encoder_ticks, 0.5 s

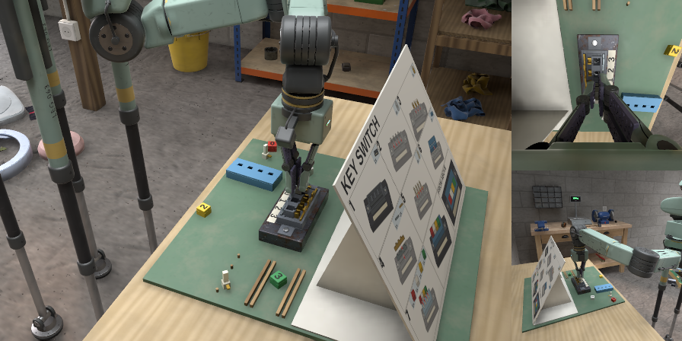R joints -26 101 81 96 78 97 18, 700 -208 92, 0 0 -100, -100 1 0, 5. Torso joints 591. Base. Camera 917 -904 642, -31 74 -59, 92 39 -1
1755,3202,2973,3144,2932,3152,2256,5,591,0,0,2048

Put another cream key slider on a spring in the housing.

1756,3195,2981,3147,2939,3146,2255,0,591,0,0,2048
